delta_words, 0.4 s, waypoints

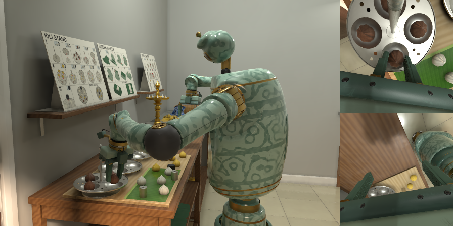R 113 254 1678, -9 98 -15, 89 1 -46, 110. L -198 370 1005, -17 97 19, 74 0 67, 34. Base. Camera 448, 0 14 99, 100 -1 0

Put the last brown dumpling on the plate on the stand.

R right 0 L left 1 down 17 near 1 open 6 B500500500
